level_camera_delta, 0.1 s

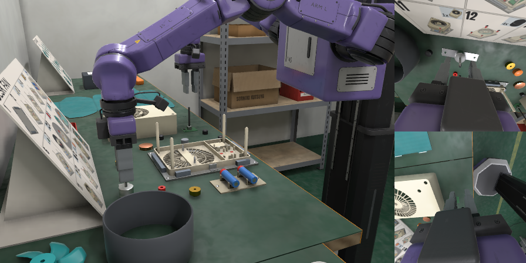R -27 246 1176, 0 100 0, 91 0 42, 22. L -153 303 642, 0 100 0, -31 0 95, 45. Base. Camera 1163, 0 32 95, 100 1 0

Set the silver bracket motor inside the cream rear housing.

R500500500 L500530500500500500500
